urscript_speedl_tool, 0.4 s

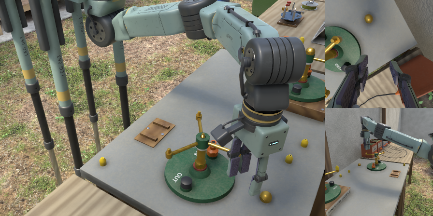R 159 457 412, 0 100 0, 36 0 -93, 43. Base. Camera 612, 0 58 81, 100 0 0

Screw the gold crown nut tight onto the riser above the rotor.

speedl(in_tool([0.153, -0.037, 0.157, 0.01, -0.01, -0.86]), a=5)
rq_move(163)
set_base([0.000, 0.000, 0.000])
